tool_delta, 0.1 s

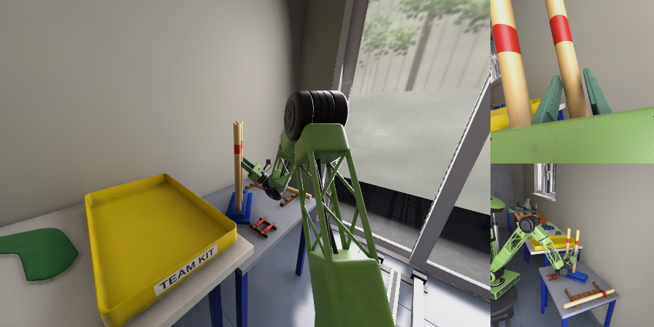R -33 247 783, -78 -58 24, 29 0 96, 38. Base. Head 0 19. Camera 533, 0 33 94, 100 0 0

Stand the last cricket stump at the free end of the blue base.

R504499502500499500515 B500500500
